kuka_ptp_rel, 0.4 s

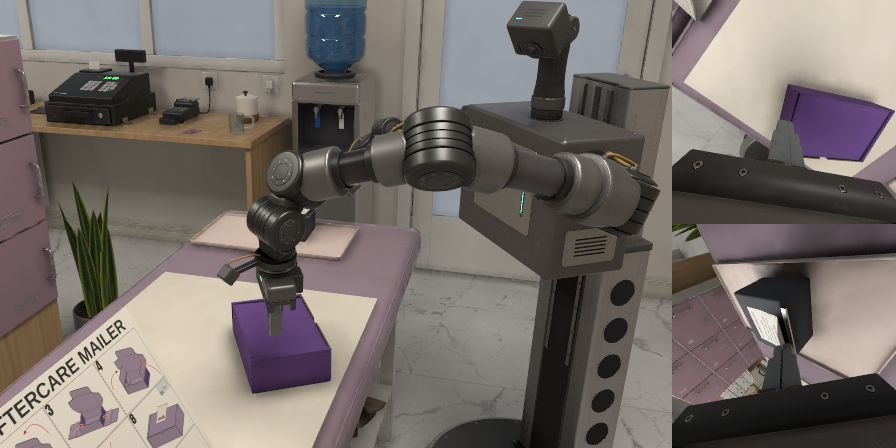R joints 127 128 -113 120 -59 -11 10, 344 -620 110, 74 -3 -67, -62 36 -70, 0. L joints 111 8 -129 71 -54 35 -24, 637 124 148, 0 -14 -99, -2 -99 14, 0. Torso joints 588. Base. Camera 852 1138 736, -29 -89 -36, -95 30 1

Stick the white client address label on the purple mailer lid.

R: PTP_REL {A1 -1.80, A2 -7.45, A3 9.23, A4 2.00, A5 -6.91, A6 2.22, A7 10.48}
R: GRIP(0.3)
L: PTP_REL {A1 0.16, A2 0.16, A3 0.09, A4 0.28, A5 -0.04, A6 -0.07, A7 0.07}
SET_torso({t1 -0.8})
